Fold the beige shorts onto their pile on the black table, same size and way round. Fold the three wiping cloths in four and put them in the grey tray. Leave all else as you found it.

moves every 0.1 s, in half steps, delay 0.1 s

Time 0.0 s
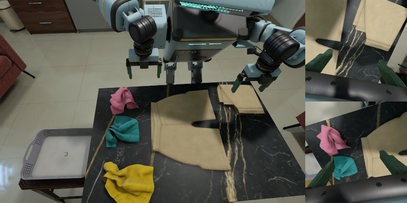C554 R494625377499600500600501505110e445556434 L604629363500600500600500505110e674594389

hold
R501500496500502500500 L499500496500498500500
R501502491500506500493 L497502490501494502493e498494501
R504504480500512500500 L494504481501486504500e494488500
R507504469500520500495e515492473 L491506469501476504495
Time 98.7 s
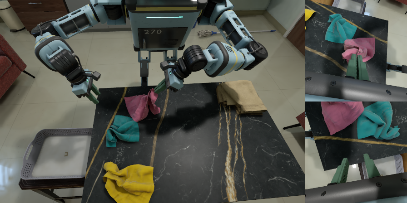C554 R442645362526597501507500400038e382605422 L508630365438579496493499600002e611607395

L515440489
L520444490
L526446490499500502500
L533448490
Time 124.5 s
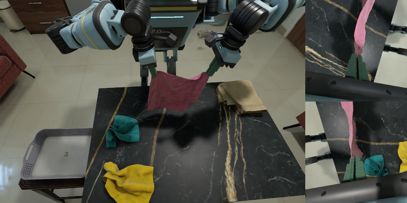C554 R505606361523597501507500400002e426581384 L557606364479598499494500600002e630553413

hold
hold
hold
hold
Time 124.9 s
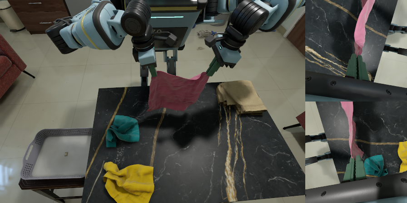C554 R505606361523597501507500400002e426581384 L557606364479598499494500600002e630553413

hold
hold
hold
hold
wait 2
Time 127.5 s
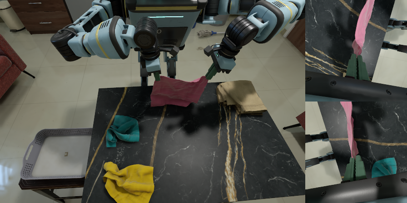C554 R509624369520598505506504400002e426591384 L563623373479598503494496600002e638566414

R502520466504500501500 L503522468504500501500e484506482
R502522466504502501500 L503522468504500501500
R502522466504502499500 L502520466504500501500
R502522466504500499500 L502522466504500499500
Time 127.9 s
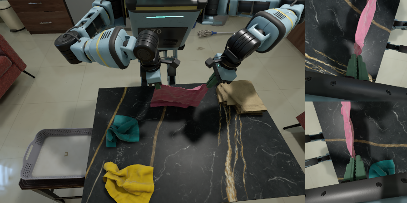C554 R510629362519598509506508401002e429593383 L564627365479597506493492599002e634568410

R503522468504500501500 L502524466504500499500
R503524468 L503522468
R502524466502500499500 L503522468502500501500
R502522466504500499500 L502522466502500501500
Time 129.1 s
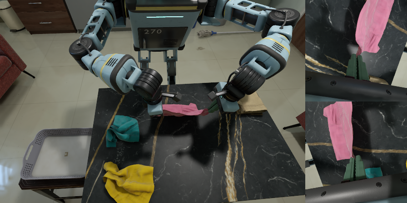C554 R511643340519597513506512401002e441598381 L565642343479597510494488599002e622578399

R502520466 L502520466496500499500
R503518470496500499500 L503518468
R503514476 L501514475
R502510485 L500508485498500501500
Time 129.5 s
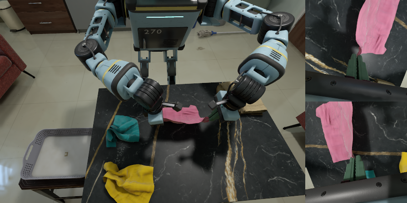C554 R512647333520597510506509401002e446599380 L566646336479597508494490599002e617580396

L500504494
R499502498
hold
hold
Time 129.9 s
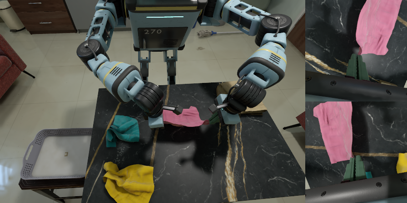C554 R512648331520598510506509401002e446599380 L566647335479597507494491599002e617581396

hold
R498496501 L498496501
R499492502 L497494503498500501500
R496486507498500501500 L496488507
R495482510496500501500 L497482511498500499500
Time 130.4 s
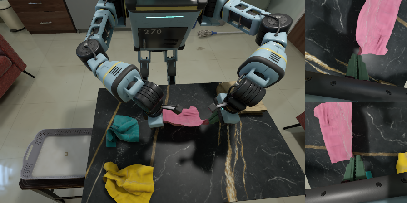C554 R512647332520598509506508401002e445599380 L565646336478597507494492599002e618580396

R491474513496500499500 L493474512496498499500
R491470517496500499500 L491470517496500499500
R490466522496500499500 L492466521494500500500
R492462523496500499500 L490462524494500500500
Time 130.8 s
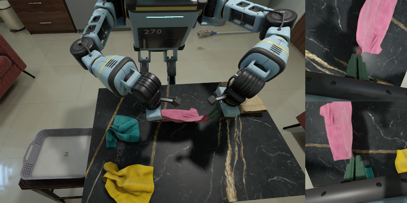C554 R510641336520598506507504400002e439596381 L564640339479598503494496600002e621576399

R493462525494500500500 L492462523494500500500
R493462525494500500500 L495462525496500499500
R495464526e480476502 L495464526496500499500
R497464526498500501500e482478503 L495464526e515474516
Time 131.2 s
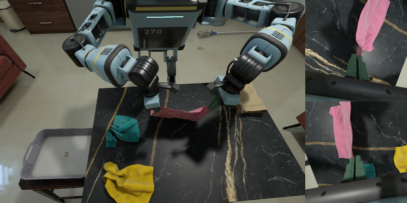C554 R509633341520598502506501400002e434592382 L562632345480598499493500600002e625571402

R498464528 L498464528e513474517
R497464530 L499464530e513476517
R497466532 L499468530
R499464530 L499466530
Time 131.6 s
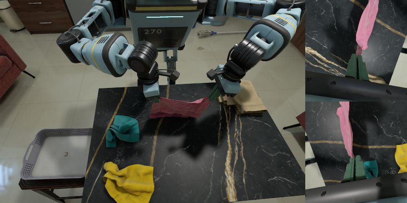C554 R508625347520598501506500400002e431589382 L562624351480598498493501600002e628566406

R497468532 L497468532
R497470532 L497468532
R498470534 L498470534
R498472536 L498472536
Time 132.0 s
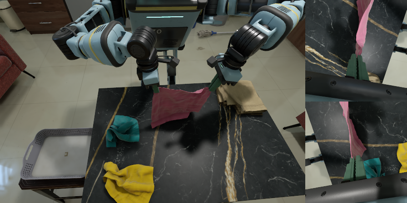C554 R508618354520598501506500400002e428586383 L561617358480598498493500600002e631563409

R498476534 L496474535
R497478532 L497478532
R497482526 L497482526
R498488521 L498488521
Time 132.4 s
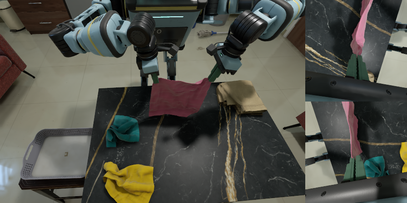C554 R507613361520598501506500400002e426584384 L561612365480598498493500600002e633561413

R498492515 L500492515
R498496509 L500494508
R501498504
hold
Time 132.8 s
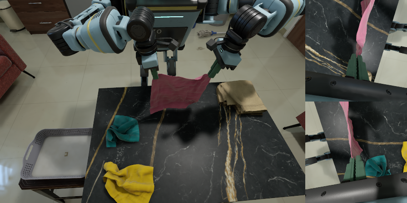C554 R507612363520598501506500400002e426583384 L561611367480598498493500600002e634560413

R500500500
hold
hold
hold
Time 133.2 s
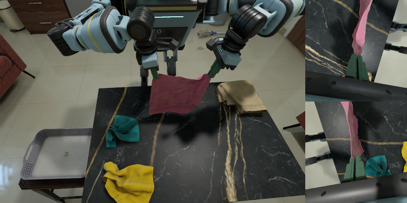C554 R507612363520598501506500400002e426583384 L561611367480598498493500600002e634560413

hold
hold
hold
hold
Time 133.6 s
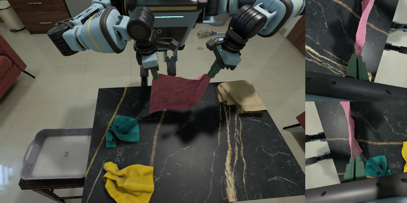C554 R507612363520598501506500400002e426583384 L561611367480598499493500600002e634560413

hold
hold
hold
hold
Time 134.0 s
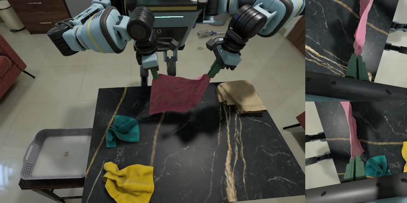C554 R507612363520598501506500400002e426583384 L561611367480598499494500600002e634560413

hold
hold
hold
hold
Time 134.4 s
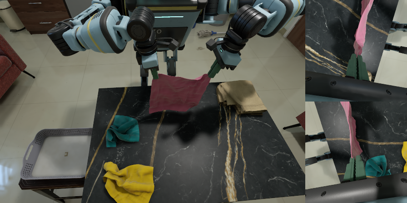C554 R507612363520598501506500400002e426583384 L561611367480598499494500600002e634560413

hold
hold
hold
hold
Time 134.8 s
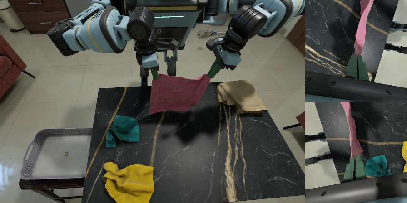C554 R507612363520598501506500400002e426583384 L561611367480598499494500600002e634560413

hold
hold
hold
hold
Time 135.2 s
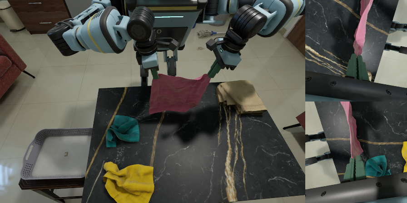C554 R507612363520598501506500400002e426583384 L561611367480598499494500600002e634560413

hold
hold
hold
B494501500
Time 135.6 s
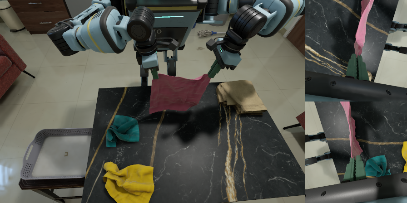C554 R507612363520598501506500400002e426583384 L561611367480598499494500600002e634560413

B482504501
B466507501
B454509502
B448510502
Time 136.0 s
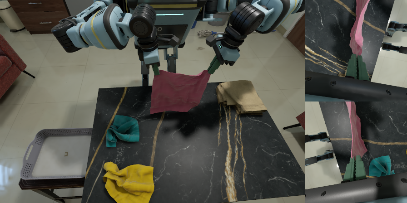C554 R509612376520598502507500400002e428583396 L563611379480598499493500600002e636560426

L499498504 B449510502
B457509502
B471506501
B487503501
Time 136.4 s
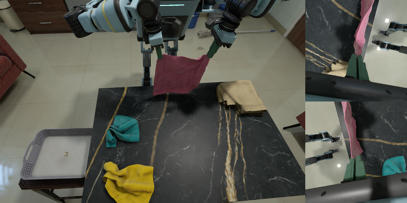C554 R513612396520598501507499400002e431583415 L566611400480598498493501600002e639560446

hold
hold
hold
hold
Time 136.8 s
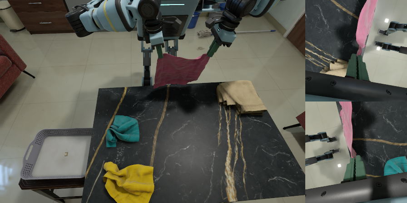C554 R513612395520598502507500400002e431583415 L566611399480598498493500600002e639560446

hold
hold
hold
hold
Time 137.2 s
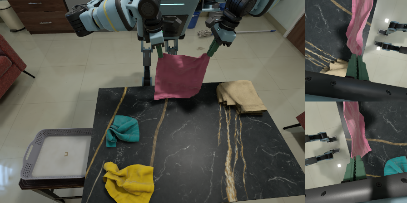C554 R513612395520598502507500400002e431583415 L566611399480598498493500600002e639560446

hold
hold
hold
R499500502 L499500502
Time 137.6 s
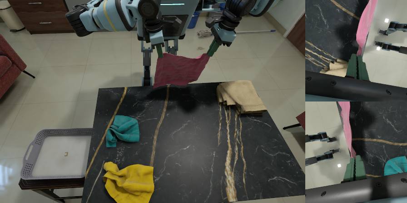C554 R513612395520598502507500400002e431583415 L566611399480598498493500600002e639560447

R496500507 L496500507
R491500513498500501500 L493500512498500501500
R489500518 L490500517
R486500525498500499500 L486500525498500499500
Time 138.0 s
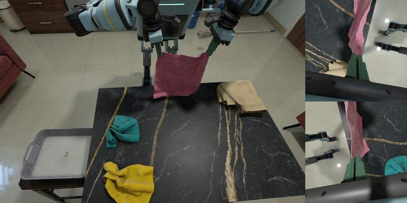C554 R511612398520598501507499400002e429583416 L565611402480598498493501600002e640560447

R484502532496500499500 L484500530496500499500
R481502535 L483502534
R482502537496500499500 L483502536496500501500
R485504536496502499500 L485504536496500501500
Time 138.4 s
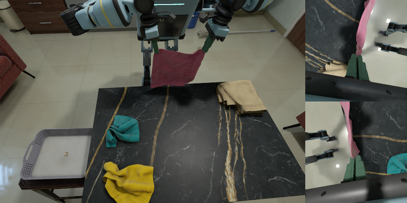C554 R508613405521598498507496400002e424584418 L562612409480598495493504600002e641559448

R487506535496502499500 L487504535496500499500
R489506534496500501500 L489506534496500499500e507492510
R491506534496500501500 L491508534496502499500e505490511
R493508533496500499500 L495510533496502501500
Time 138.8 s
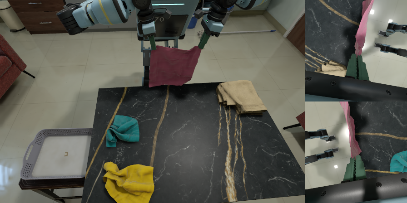C554 R505614413521598494507493401002e420584420 L559613416480598491493507599002e642558450

R495510533494500500500 L497510532496500501500
R497518534494500500500 L497518534494500500500
R499526534496500499500 L497526534494500500500
R497532526496500499500 L497532526496500499500
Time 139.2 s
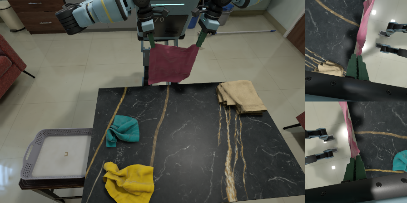C554 R505617420522597490507488401002e419586421 L559617424480597487493512599002e644558452

R498536515 L498534515
R499540504501500502500 L499540504
R502540493504500501500 L502542493504500501500e500512492
R502536485506500500500 L502538487508500500500e499514488
